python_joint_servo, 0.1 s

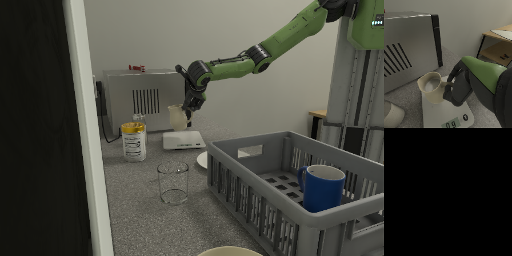R joints 25 47 51 -110 164, 324 -671 149, -4 -54 -84, -99 11 -2, 1, tips 17 34 107, 18 57 109, 7 45 63, -9 32 89. Torso joints 912. Camera 1246 -238 362, -88 -39 -27, -40 92 -1
arm.servo_j([0.441, 0.815, 0.886, -1.923, 2.861])
arm.gripper.move(0.001)
arm.move_thumb(0.017, 0.034, 0.107)
arm.move_index(0.018, 0.057, 0.109)
arm.move_middle(0.007, 0.045, 0.063)
arm.move_ring(-0.009, 0.032, 0.089)
torso.move(0.912)

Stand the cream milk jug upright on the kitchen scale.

arm.servo_j([0.440, 0.790, 0.811, -1.888, 2.874])
arm.gripper.move(0.000)
arm.move_thumb(0.019, 0.045, 0.100)
arm.move_index(0.021, 0.045, 0.101)
